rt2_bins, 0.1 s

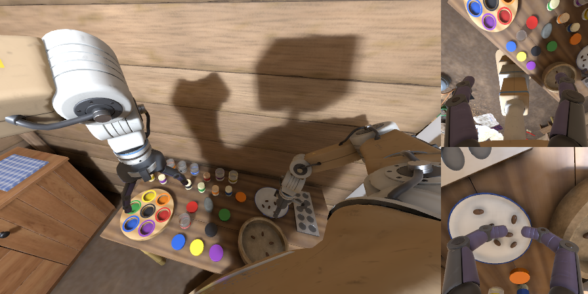R 214 -449 43, 0 0 -100, -39 92 0, 19, tips 0 -18 130, 0 17 130. L 347 -16 391, 0 0 -100, 0 -100 0, 126, tips 0 75 146, 0 -74 147. Base. Head -32 42. Camera 86 -48 743, 63 -39 -67, -53 -85 0

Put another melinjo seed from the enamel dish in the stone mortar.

0 129 128 120 128 127 130 217 128 128 128 128 128 128 128 128 128 128 128 128 0 128 128 128 128 128 128 128 128 128 128 128
